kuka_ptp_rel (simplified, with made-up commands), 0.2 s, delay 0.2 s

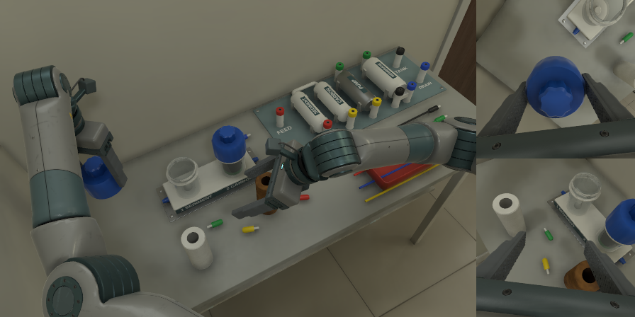R joints 63 2 -68 105 -140 81 37, 587 225 169, 41 53 -74, 78 -62 -1, 96. L joints 81 43 -55 57 -113 110 153, 727 502 229, 0 0 -100, -57 -82 0, 84. Torso joints 706. Base. Camera 167 351 893, 57 -16 -80, -39 -92 -9

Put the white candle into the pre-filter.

R: PTP_REL {A1 -0.13, A2 -3.14, A3 -1.03, A4 -2.74, A5 -0.01, A6 -1.83, A7 -1.39}
L: GRIP(74.3)
